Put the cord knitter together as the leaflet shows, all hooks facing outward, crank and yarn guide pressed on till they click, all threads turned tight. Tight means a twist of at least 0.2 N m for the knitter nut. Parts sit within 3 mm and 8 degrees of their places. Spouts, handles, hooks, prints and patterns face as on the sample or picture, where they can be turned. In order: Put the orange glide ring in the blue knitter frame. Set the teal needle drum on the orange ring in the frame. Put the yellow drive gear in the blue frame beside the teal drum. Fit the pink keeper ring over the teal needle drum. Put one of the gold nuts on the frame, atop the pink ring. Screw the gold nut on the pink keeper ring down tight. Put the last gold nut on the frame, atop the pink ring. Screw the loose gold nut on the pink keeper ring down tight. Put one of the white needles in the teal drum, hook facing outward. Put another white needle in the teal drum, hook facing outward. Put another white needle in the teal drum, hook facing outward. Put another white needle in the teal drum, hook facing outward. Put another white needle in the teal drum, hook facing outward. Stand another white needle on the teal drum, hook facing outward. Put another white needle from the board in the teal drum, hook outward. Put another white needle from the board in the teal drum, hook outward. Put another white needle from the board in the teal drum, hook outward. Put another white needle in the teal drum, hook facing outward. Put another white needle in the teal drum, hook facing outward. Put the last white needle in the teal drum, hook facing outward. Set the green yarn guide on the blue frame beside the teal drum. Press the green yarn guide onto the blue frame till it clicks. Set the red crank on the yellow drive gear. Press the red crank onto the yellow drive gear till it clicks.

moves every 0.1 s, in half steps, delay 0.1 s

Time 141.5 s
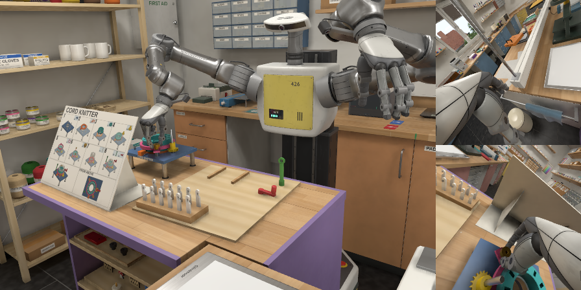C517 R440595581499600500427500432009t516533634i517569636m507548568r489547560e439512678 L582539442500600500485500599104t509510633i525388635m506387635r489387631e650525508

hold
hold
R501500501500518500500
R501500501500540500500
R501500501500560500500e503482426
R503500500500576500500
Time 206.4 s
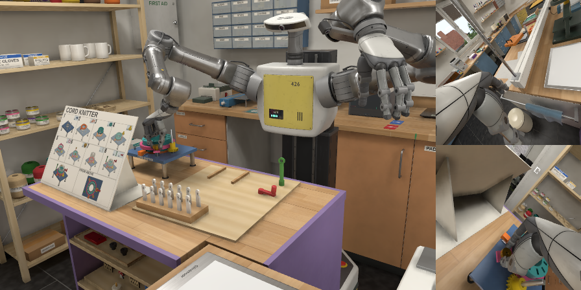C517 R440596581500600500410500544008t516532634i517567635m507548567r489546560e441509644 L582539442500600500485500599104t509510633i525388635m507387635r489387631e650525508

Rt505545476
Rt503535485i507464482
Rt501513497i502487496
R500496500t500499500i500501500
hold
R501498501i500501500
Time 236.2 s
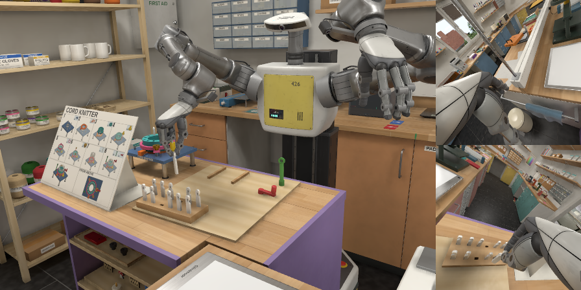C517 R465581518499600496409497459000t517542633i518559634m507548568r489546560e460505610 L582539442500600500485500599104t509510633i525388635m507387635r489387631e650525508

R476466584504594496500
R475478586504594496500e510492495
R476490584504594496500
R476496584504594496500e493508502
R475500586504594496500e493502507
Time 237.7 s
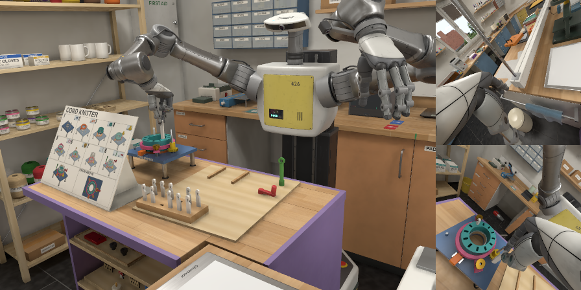C517 R447572584503600498558500582000t517542633i518559634m507548568r489546560e444505643 L582539442500600500485500599104t509510633i525388635m507387635r489387631e650525508

R478500586504592496500
R478500586505592494500
R479500579505586494500e494544628
R483504566506574497500
R488506549504554498500
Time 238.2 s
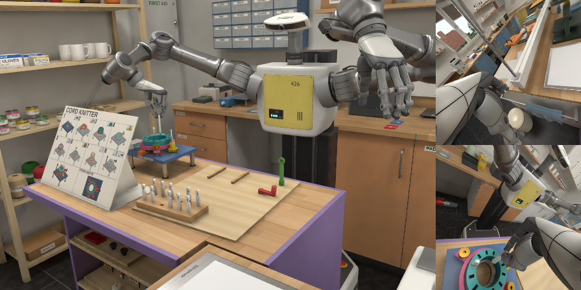C517 R441573606506600498599494511000t517542633i518559634m507548568r489546560e439512679 L582538442500600500485500599104t509510633i525388635m506387635r489387631e650525508

R494506530501532499500
R499504516501518499500
R500502508
R502500504500502500500
hold
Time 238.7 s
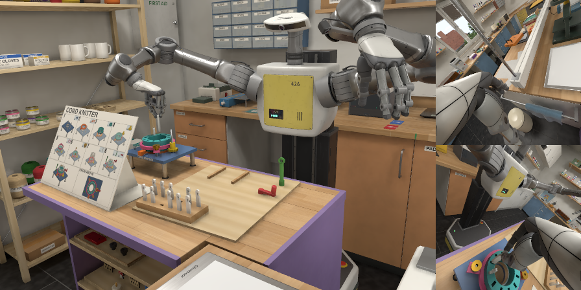C517 R439574613507600499598493481000t517542633i518559634m507548568r489546560e441516693 L582539442500600500485500599104t509510633i525388635m506387635r489387631e650525508

R501498501
hold
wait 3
R503498500
R504500498
hold
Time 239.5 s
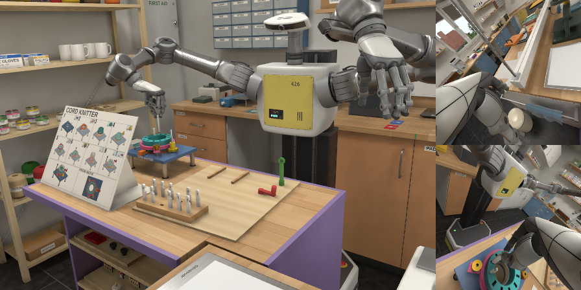C517 R439575613507600499598493481000t517542633i518559634m507548568r489546560e441516693 L582538442500600500485500599104t509510633i525388635m507387635r489387631e650525508

hold
hold
R503498503499498499500
R502500504
R502508504499498499500
R501512501
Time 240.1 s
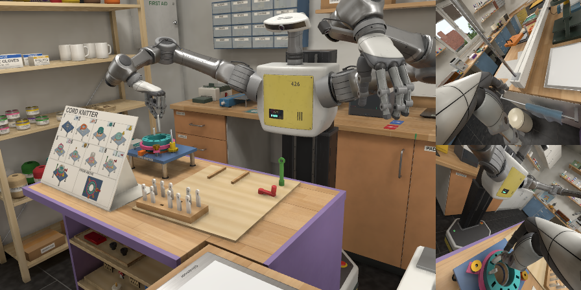C517 R439575613507600498598493482000t517542633i518559634m507548568r489546560e441517693 L582538442500600500485500599104t509510633i525388635m507387635r489387631e650525508

R501512501
R501508501e494510495
Re496510496
R503500503
hold
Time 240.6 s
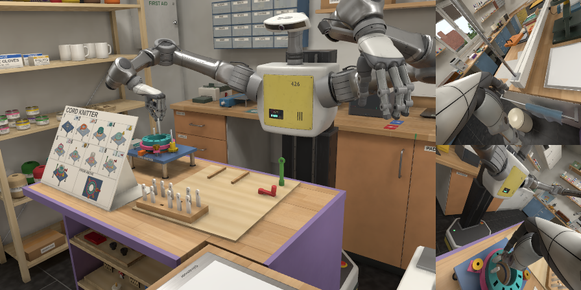C517 R439578613508600498598492482000t517542633i518559634m507548568r489546560e440518693 L582539442500600500485500599104t509510633i525388635m506387635r489387631e650525508

hold
hold
R501508501
R501518501
R501528501
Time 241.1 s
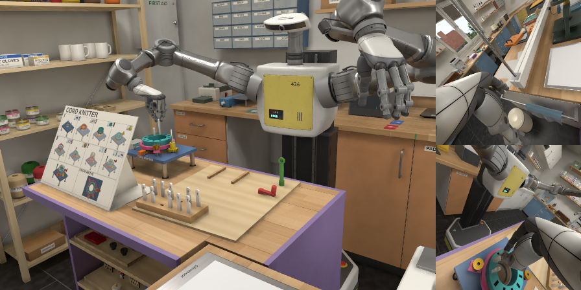C517 R439579613508600498598492482000t517542633i518559634m507548568r489546560e440519693 L582538442500600500485500599104t509510633i525388635m506387635r489387631e650525508

R501532501
R504528501500502500500
R504522501500504500500
hold
R501502501
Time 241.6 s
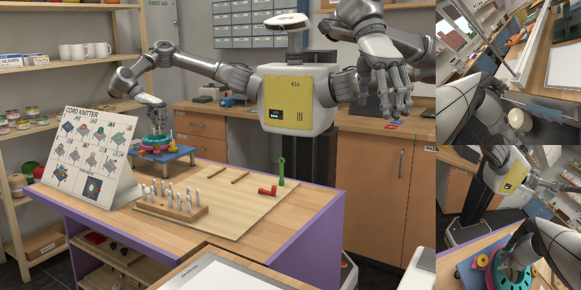C517 R439587613508600498598492481000t517542633i518559634m507548568r489546560e440520692 L582538442500600500485500599104t509510633i525388635m506387635r489387631e650525508

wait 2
Rt502507498i501494498r500501500
Rt500502499i500498499
R503496503t500499500i500501500r500499500
R503490503r500499500
R501482501
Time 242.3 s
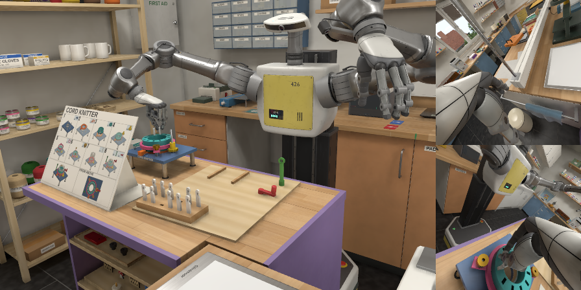C517 R439587613508600498598492481000t517541633i518560634m507548568r489546560e440520692 L582538442500600500485500599104t509510633i525388635m507387635r489387631e650525508

R501474499
R504470496499496501500
R508478483499482501500
R511488467499466501500
R515496446497446503500
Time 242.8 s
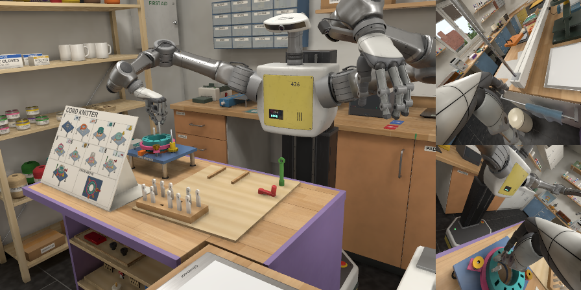C517 R440581612507600498599493486000t517540633i518561634m507548568r489545560e439519690 L582538442500600500485500599104t509510633i525388635m507387635r489387631e650525508

R518498427494428503500t500499500m500500501r500500501e484482370
R524498416493416505500t499498501i499502501m500499505r500499505
R526498410495410506500t499497501i499503501m500499504r500498507
R526498410495408506500i499503501m500499508r500498507
R526498410495408506500t500498500m500500505r500499506
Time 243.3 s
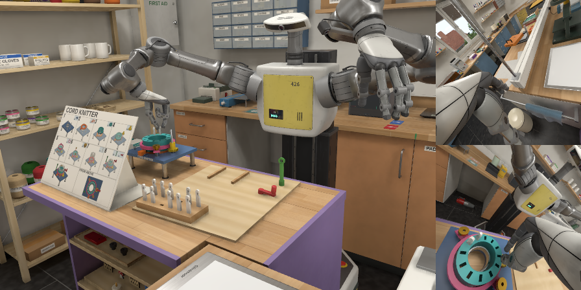C517 R444581592506600497586496552000t517538634i517562635m507547572r489544565e437516658 L582539442501600500485500599104t509510633i525388635m507387635r489387631e650525508

R526498410495408506500i500502500m500501504r500500504e538492361
R526498407495406506500t500499500m500500502e554478368
R525496408495406506500m500500502e565470380
R525496408496408507500m500500502e574464394
R523498410495408509500m500500502e573470409
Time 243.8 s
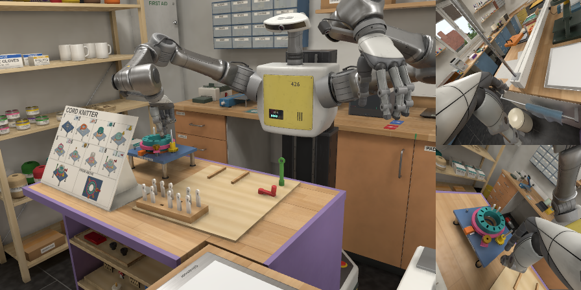C517 R451581566505600498515501599003t516536634i517565635m507547578r489543571e448512623 L582539442500600500485500599104t509510633i525388635m507387635r489387631e650525508

R522498411493406507500e564480425
R522498411495406506500e556486440
R520498410495406506500
R522500409495406506500
R522508409495406506500
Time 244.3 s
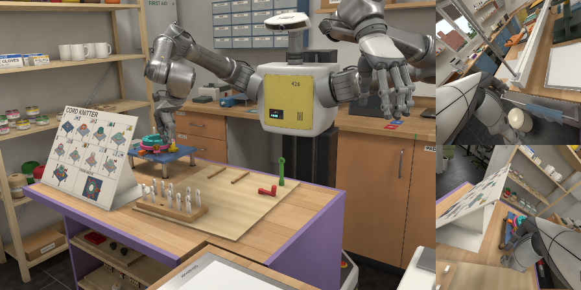C517 R457581541503600498434503575004t516536634i517565635m507547580r489543571e464506605 L582539442500600500485500599104t509510633i525388635m506387635r489387631e650524508

R520516410495406506500
R520524410495406506500
R520530410496406504500
R520534410496406504500
R520536410496406504500
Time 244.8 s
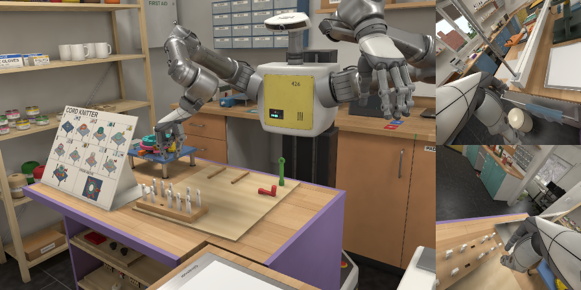C517 R463586516500600499400500498004t516536634i517565635m507547580r489543571e469508598 L582539442500600500485500599104t509510633i525388635m506387635r489387631e650524508

R521534413496408504500
R517532423496420504500
R513528439494434503500
R508520459494454500500
R502510477496474499500
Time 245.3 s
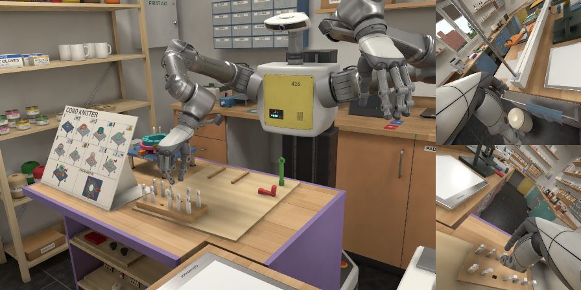C517 R469596494497600499430497428004t516536634i517565635m507547580r489543571e466519594 L582539442500600500485500599104t509510633i525388635m507387635r489387631e650524508

R500502492496488499500
R499500499497494500500
R499498501
hold
hold
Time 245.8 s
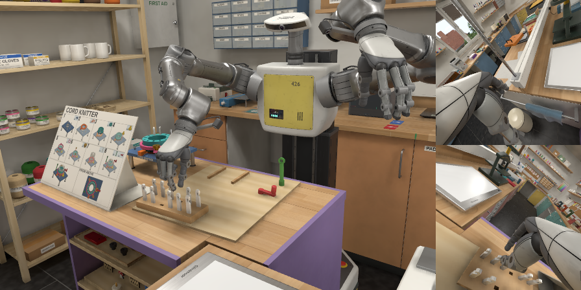C517 R470598490497600497440496420004t516536634i517565635m507547580r489543571e465523594 L582539442500600500485500599104t509510633i525388635m507387635r489387631e650524508

hold
hold
hold
R497498506
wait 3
R502504504
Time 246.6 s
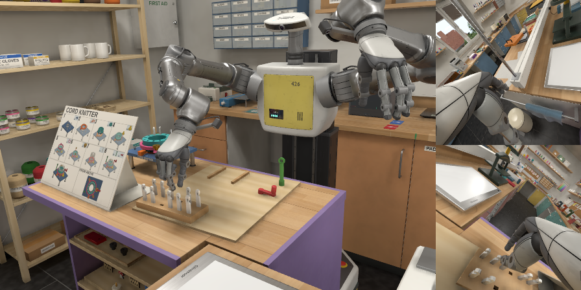C517 R469598490497600497440496420004t516536634i517565635m507547580r489543571e465523594 L582539442500600500485500599104t509510633i525388635m506387635r489387631e650524508

R502510504499498499500
R502520504
R499526504500500500500
R500524503
R500514503
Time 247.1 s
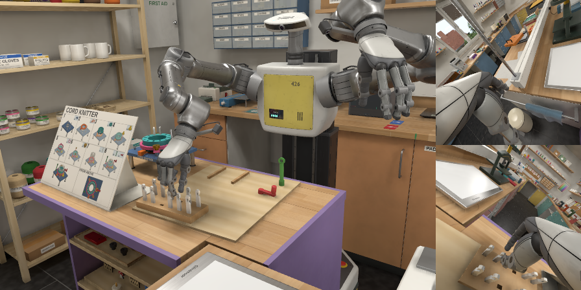C517 R469603490498600497441496419004t516536634i517565635m507547580r489543571e464525594 L582539442500600500485500599104t509510633i525388635m507387635r489387631e650524508

R500506503
hold
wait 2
Rt501503500i500497500
Rt501504500i500496500
Rt501504500i500495500
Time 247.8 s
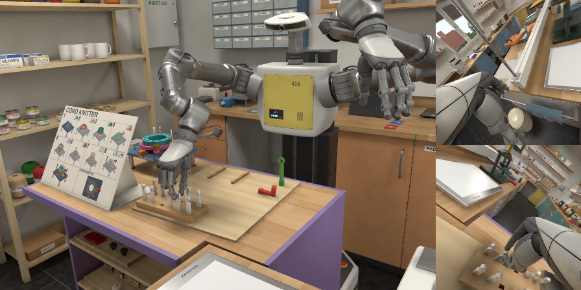C517 R469604490497600497441496419003t516537634i517565635m507547580r489543571e464526593 L582539442500600500485500599104t509510633i525388635m506387635r489387631e650524508

Ri500497499
Rt500507498i501493498m500500498r500501498
Rt501512496i502489496m500500496r500500497
Rt501512496i502489496r500500497
Rt501511496m500500497r500500497
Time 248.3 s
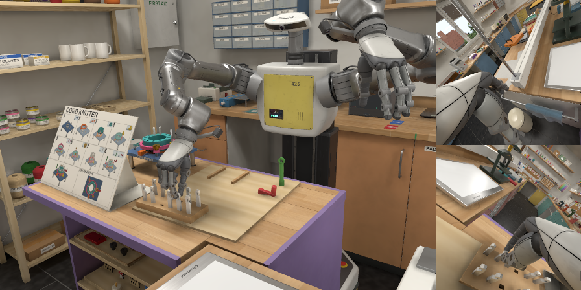C517 R469604490497600497441496419000t517541634i518559635m507547578r489544569e464526593 L582539442500600500485500599104t509510633i525388635m507387635r489387631e650524508

Rt501511496m500500497r500500497
Rt501511496m500500497r500500497
Rt501510497m500500497r500501497
R500494506t501510497m500500497r500501497
R500486506t501510496m500500497r500501497
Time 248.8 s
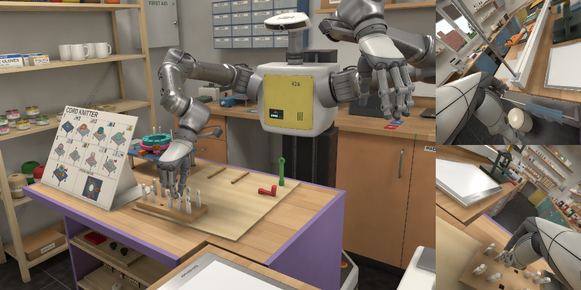C517 R469604490497600497441496419000t517542634i518559635m507547573r489544564e464526593 L582539442500600500485500599104t509510633i525388635m506387635r489387631e650524508

R500474503t501511496m500500497r500501497
R500462503t501511496m500500497
R499454504500502500500t501510497m500501498r500501499
R499450510500504500500t501510497m500501498r500501499
R494446521499514499500t501511496
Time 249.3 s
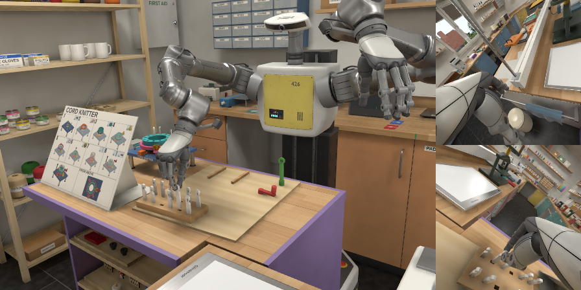C517 R469597490497600497440496420000t517542633i518559635m507548569r489546561e464522595 L582539442500600500485500599104t509510633i525388635m507387635r489387631e650524508

R486446542500530497500t501511496
R479448567503550497500t501511496
R470448592503570497500t501510496
R463448608503584497500t501510496e510442531
R459448618503590497500t501510496e510450528
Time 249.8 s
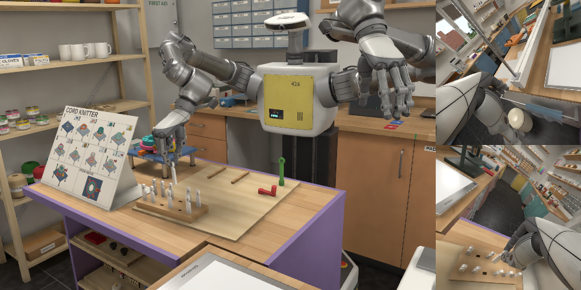C517 R465583504499600497416497446000t517542633i518559635m507549567r489546560e464510601 L582539442500600500485500599104t509510633i525388635m507387635r489387631e650524508

R460454621504594496500t501511497e504462525
R458466622506594497500t501511497
R457480621507594498500t501511497
R457492621507594498500
R460498621508594497500
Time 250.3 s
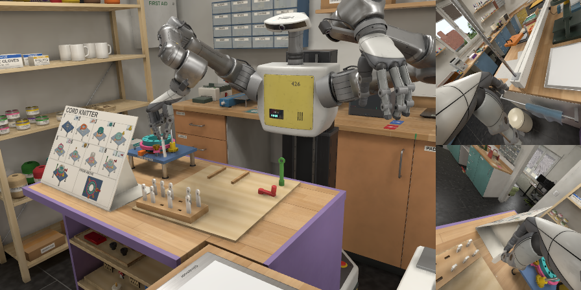C517 R454573535500600498404501528000t517542634i518559635m507549567r489546560e463499611 L582539442500600500485500599104t509510633i525388635m507387635r489387631e650525508

R458500622508594497500
R457500623507596498500e462514544
R458500622507594498500e460516553
R460500621507594498500e457520561
R457500621507594498500e455522573
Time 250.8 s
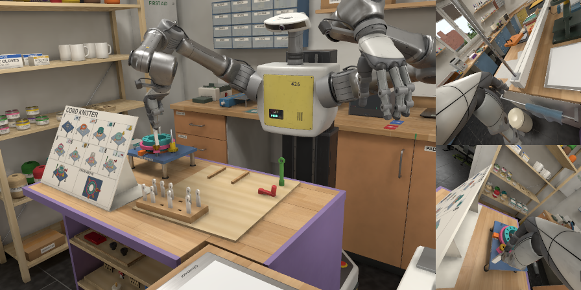C517 R443573567502600501459500591000t517542634i518559635m507549567r489546560e453501625 L582539442500600500485500599104t509510633i525388635m507387635r489387631e650525508

R457500621508594500500e455524581
R458502622508594500500e460524591
R462502612508586500500e468522590
R468504596507574501500e476522582
R477506572506556500500e484518561
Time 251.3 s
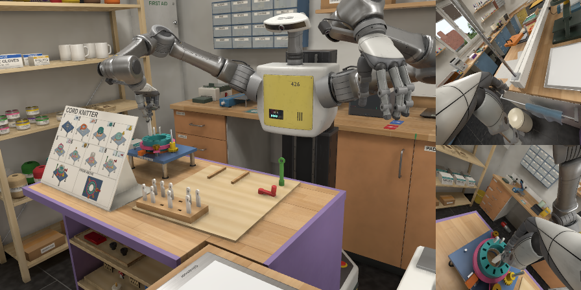C517 R432573598504600504541495591000t517542634i518559635m507549567r489546560e442505650 L582539442500600500485500599104t509510633i525388635m507387635r489387631e650525508

R488508546504534498500
R494506524503518500500
R498504511501508501500 L503500500
R500500506500504500500
hold
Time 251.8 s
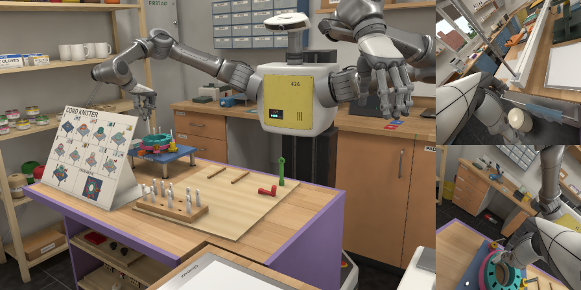C517 R428575609505600506567492574000t517542634i518559635m507549567r489546560e440508661 L582539442500600500485500599104t509510633i525388635m506387635r489387631e650525508

R501498501500500500500
hold
hold
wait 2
R503500500
hold
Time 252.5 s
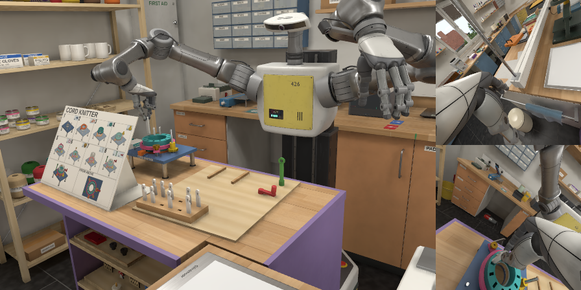C517 R428575609505600506567492573000t517542634i518559635m507549567r489546560e440508661 L582538442500600500485500599104t509510633i525388635m507387635r489387631e650525508

hold
hold
R503498503499496501500
R503500500499494501500
R503506500
R501512501
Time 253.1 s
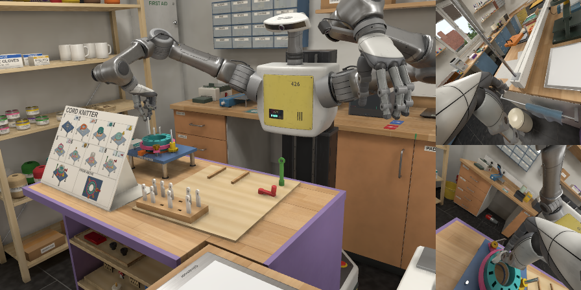C517 R429575608505600505565493575000t517542634i518559635m507549567r489546560e440508661 L582538442500600500485500599104t509510633i525388635m506387635r489387631e650525508

R500512503
R501508501
R503504503
hold
hold
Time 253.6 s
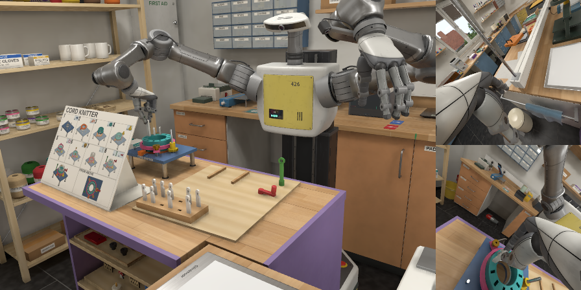C517 R429578609505600505565493575000t517542634i518559635m507549567r489546560e439509660 L582538442500600500485500599104t509510633i525388635m507387635r489387631e650525508

hold
R501508501
R501518501
R501528501
R501532501
R500528503
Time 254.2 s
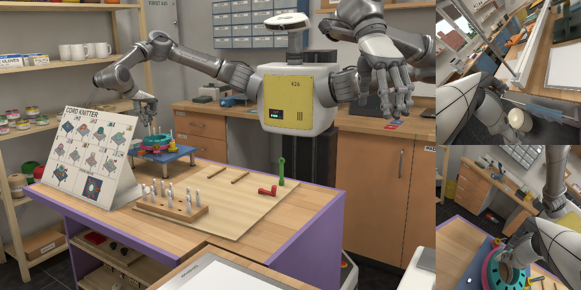C517 R429582608505600505565493575000t517542634i518559635m507549567r489546560e439510660 L582538442500600500485500599104t509510633i525388635m507387635r489387631e650525508

R500522503
R503510503
R503502503
hold
hold
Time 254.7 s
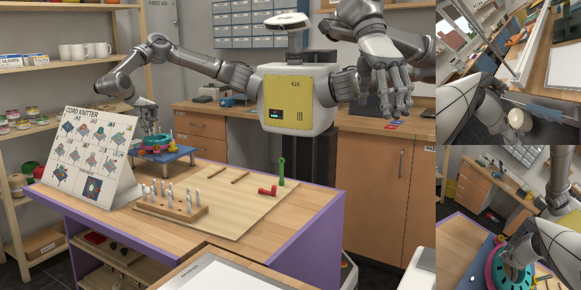C517 R429587609505600505565493575000t517542634i518559635m507549567r489546560e438512659 L582538442500600500485500599104t509510633i525388635m507387635r489387631e650525508

Rt501506498i501495498
Rt500501500i500499500
R501498501t500499500i500501500
Rt500499500
Rt500499500i500501500
Rt500499500
